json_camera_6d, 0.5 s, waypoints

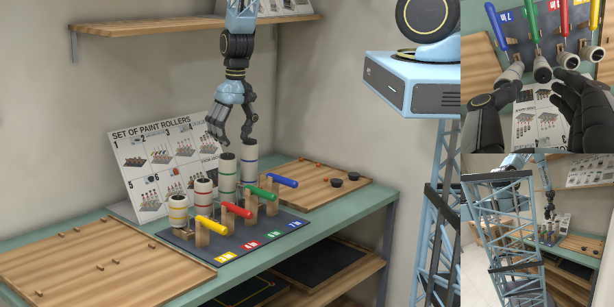R 8 -55 1708, -4 95 31, -86 12 -49, 57, tips 0 -41 176, 30 38 178, 0 39 178, -30 39 178. Base. Camera 750, 1 -95 -32
{"arm": {"position": [0.008, -0.055, 1.708], "rotation": [0.508, 0.286, -0.812, -0.860, 0.124, -0.495], "gripper": 0.057, "thumb": [0.000, -0.041, 0.176], "index": [0.030, 0.038, 0.178], "middle": [0.000, 0.039, 0.178], "ring": [-0.030, 0.039, 0.178]}, "base": [0.000, 0.000, 0.000]}

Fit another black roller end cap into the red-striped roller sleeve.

{"arm": {"position": [0.130, -0.105, 1.768], "rotation": [0.507, 0.280, -0.815, -0.861, 0.135, -0.490], "gripper": 0.057, "thumb": [0.000, -0.041, 0.175], "index": [0.030, 0.039, 0.178], "middle": [0.000, 0.039, 0.178], "ring": [-0.030, 0.039, 0.178]}, "base": [0.000, 0.000, 0.000]}
